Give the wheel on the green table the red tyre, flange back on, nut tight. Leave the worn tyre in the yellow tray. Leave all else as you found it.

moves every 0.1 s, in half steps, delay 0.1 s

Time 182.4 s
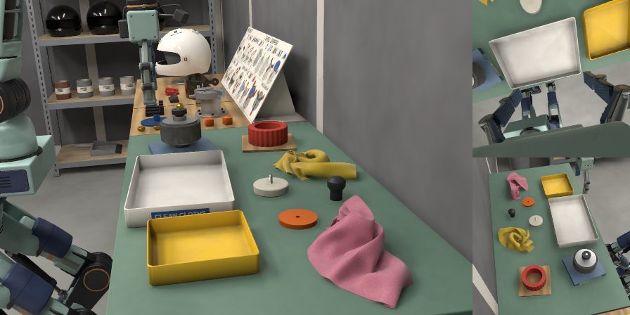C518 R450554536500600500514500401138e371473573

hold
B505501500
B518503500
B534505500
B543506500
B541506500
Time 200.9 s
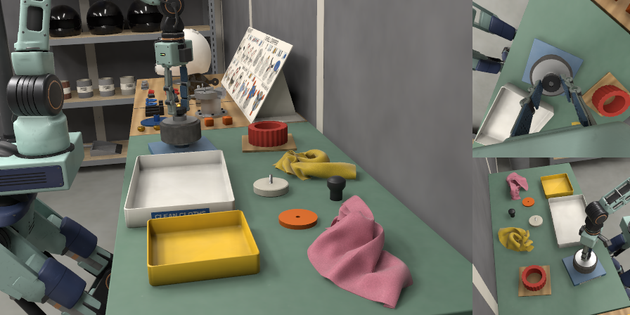C518 R453580628500600500559500581049e379472601

R500502500500596500500
R500502498500610500500
R500500500500610502500e495504516
R500500500500612502500
R500500498500612500500
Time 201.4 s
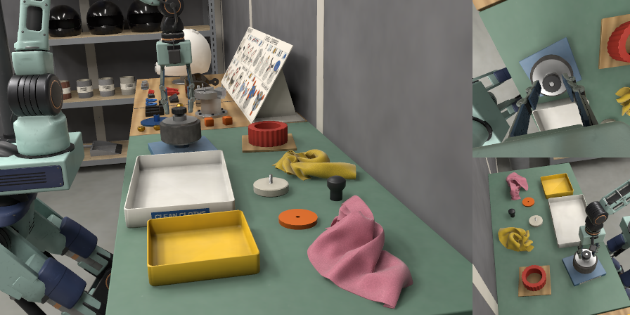C518 R453580628500600500600500503055e377473604

R498500502500610500500e488506529
R500500500500610500500
R502500500500612500500
R500500500500610500500
R500500500500612502500
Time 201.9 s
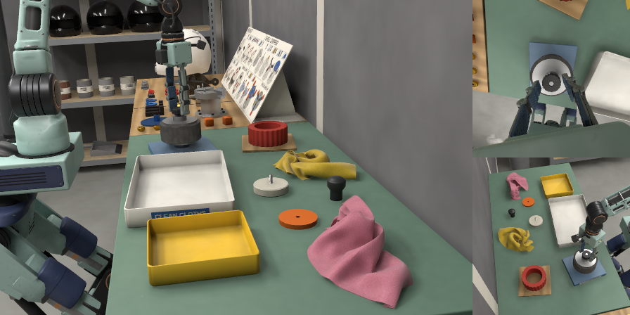C518 R453580628501600500552500415055e374475614

R500500500500612502500
R500500500500610500500
R500500500500610500500
R500500500500610500500
R500502500500610500500
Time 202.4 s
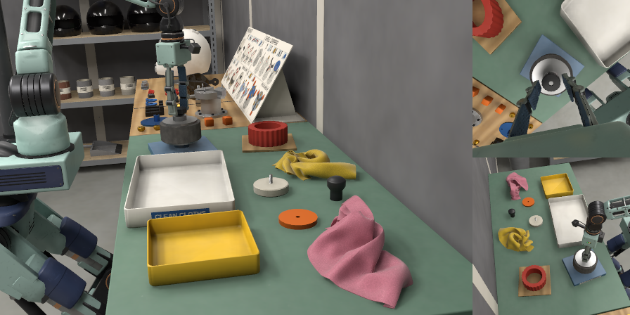C518 R453580628500600500453500412054e369484633

R500502500500612500500
R500500498500612500500
R500500500502610500500
R500500500502612502500
R500500500502610502500e513560551
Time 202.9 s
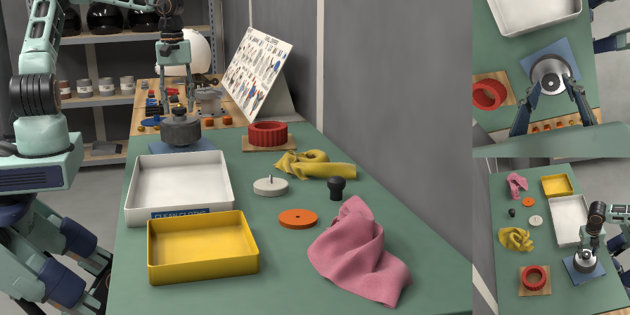C518 R453580628500600500400500498055e368498649

R500500500500608500500
R500502500500610500500
R500500500502608502500e518556535
R500500500502596502500
R500500500500578502500
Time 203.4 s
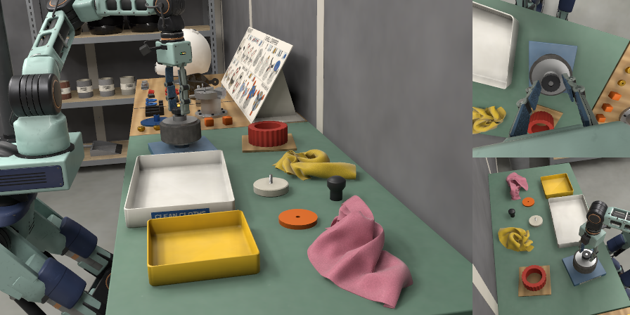C518 R453580628500600500445500584054e371514661

R500500498500544500500
hold
hold
hold
R500500500500486500460
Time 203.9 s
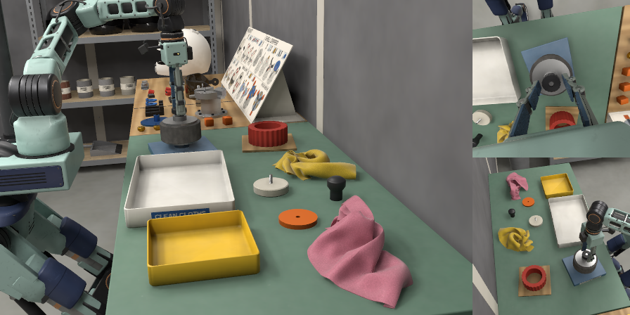C518 R453580628500600500471500596055e373519664

R500500500500468500460
R500500500500434500460e493472484
R500500500498406500460
R500500500498392500490
R500500500500390500490
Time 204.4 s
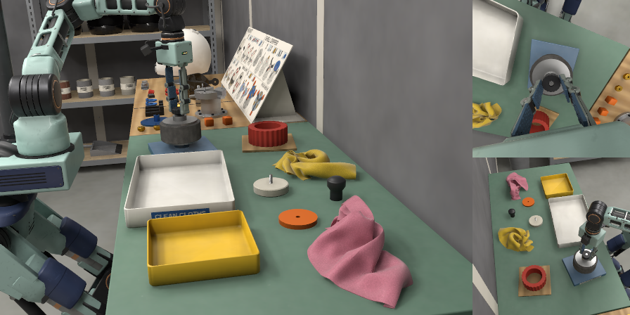C518 R453580628500600500424500565042e371512661

R500500500500388498490e488444459
R500502500500388498500
R500502500500390498500
R498502500500388498500
R498502500500388500500e497448440
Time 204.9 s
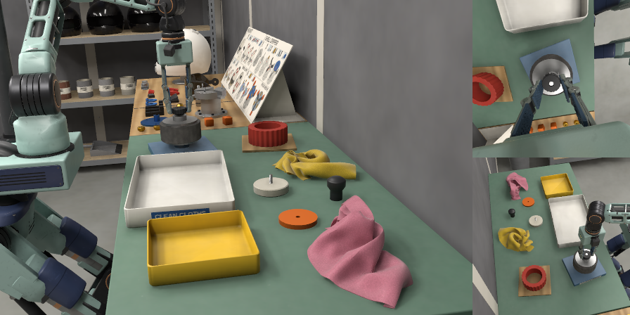C518 R453580628500600500406500467042e369496648

R498502500500388500500
R498502500502390500500
R498502500502388502500
R498502500500390502500
R498502500500388502500
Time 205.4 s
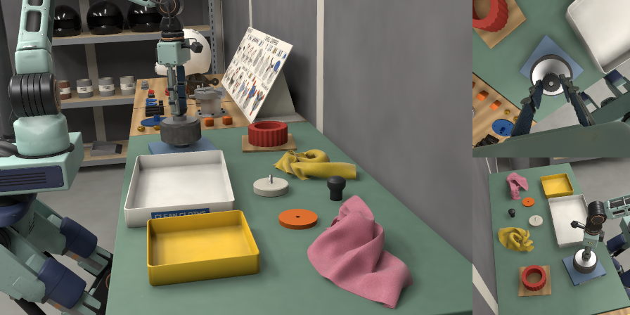C518 R453580628500600500481500402042e369483630

R498502500500388500500
R498502500500390500500
R498502500500390502500
R498502500500390502500
R498502500500390500500
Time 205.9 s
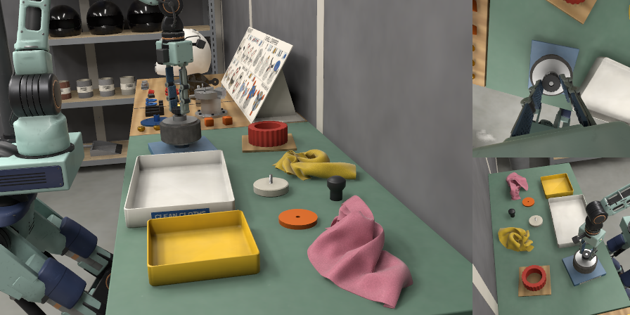C518 R454580628500600500575500434042e375474612

R498502500500388500500
R498502500500388500500
R498502500500390500500
R498502500500388500500
R498502500500392500500
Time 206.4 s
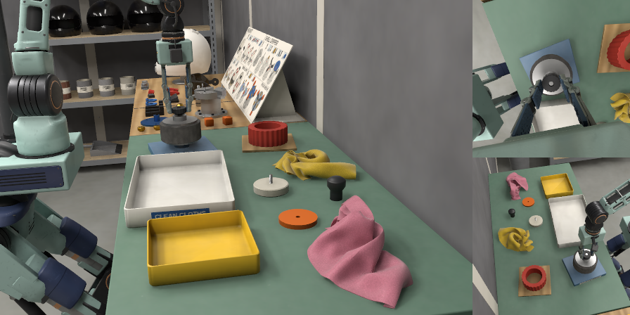C518 R454580628500600500594500533042e378473604

R498502500500406500500
R498502500500424500500e507498486
R500502500502456500500
R500502500502484502500
hold
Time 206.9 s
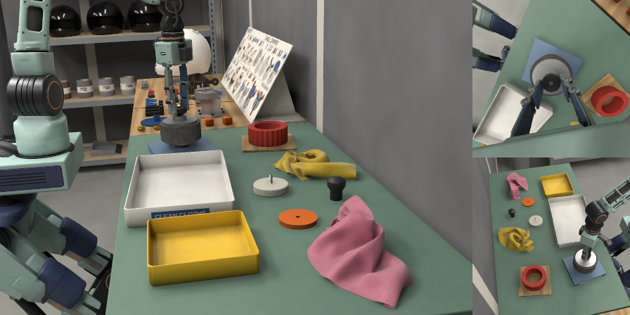C518 R454580628500600500554500584042e379472600

hold
R498502500500516500513
R498502500500534500500
R500502500500566500500
R502500500500596500500
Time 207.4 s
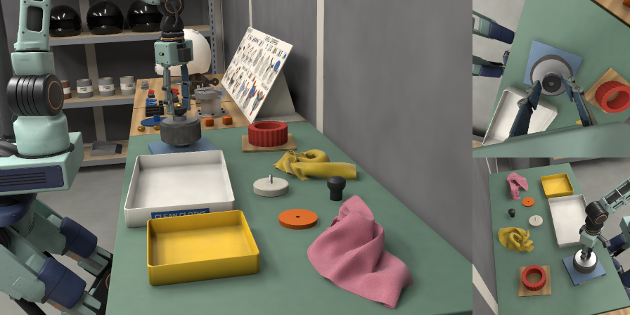C518 R453580628500600500567500574055e379472601

R500500500500608500500e495500510
R500500498500610500500
R500500498500612500500
R498500502500612502500e491506523
R500500500500612502500
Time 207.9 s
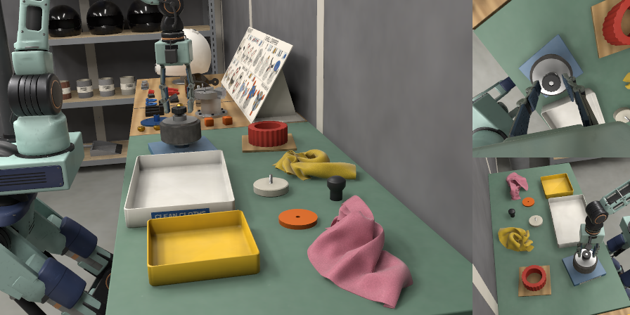C518 R453580628500600500598500481055e377473605

R502500498500610500500
R500500502500612500500
R498502500500612500500
R500502500500612500500e481522561
R500500500500610500500
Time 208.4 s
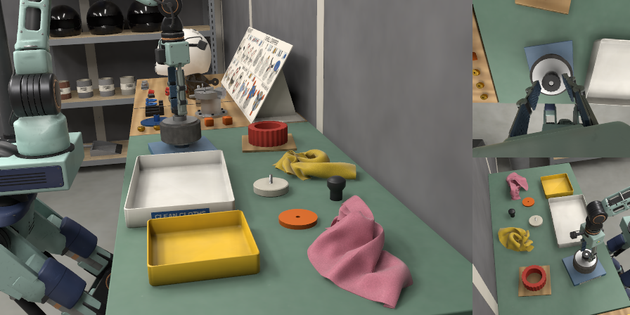C518 R453580628500600500533500406055e373476616

R500500500500610502500
R500500500500612500500
R502500500500612500500
R500500500500610500500
R502500498500612502500
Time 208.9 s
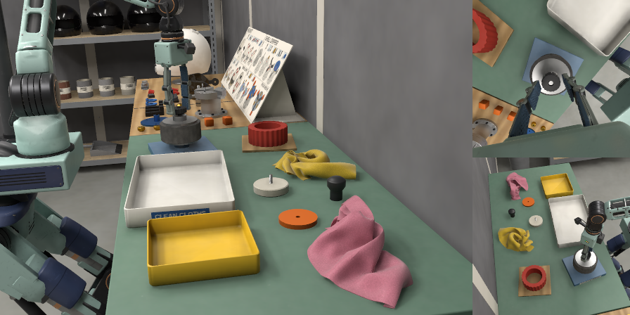C518 R453580628500600500435500424055e368486635

R500500500502610500500
R500500500500610500500e502558562
R498500500500610500500
R502502500502610500500
R500502500502610502500e515560545
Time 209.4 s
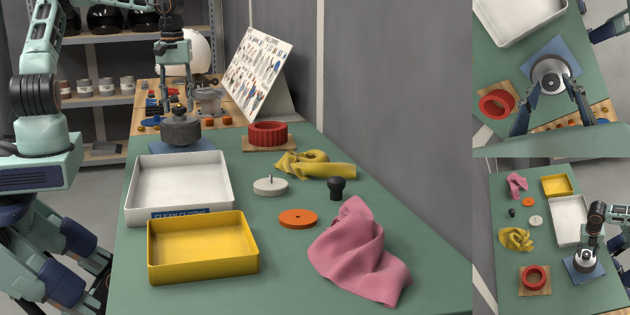C518 R453580628501600500402501518055e368500652

R500500500500610502500
R500500500500608502500
R500500500502596500500e516550531
R500502500500576500500
R500502500500544500500
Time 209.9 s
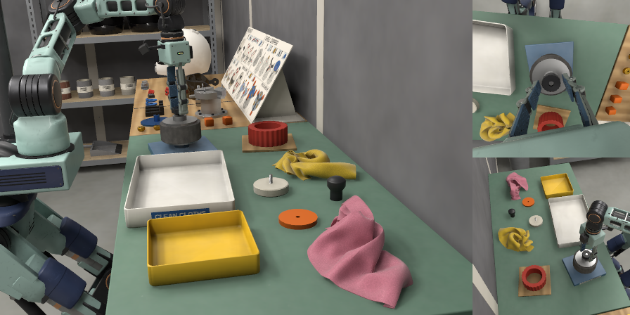C518 R453580628501600500458500591055e372515662

hold
R500498498500502500500
R500500500
hold
R500500500500498500460
